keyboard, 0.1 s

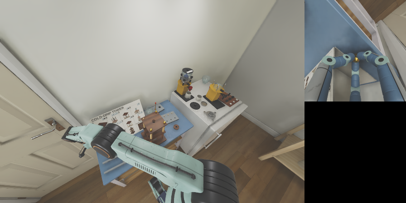R -400 793 291, 23 97 12, -72 8 69, 8, tips 0 -10 145, 12 6 145, -11 7 146. Base. Camera 811, 0 73 69, 100 0 0

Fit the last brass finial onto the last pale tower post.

> a3 r10 s3 z21
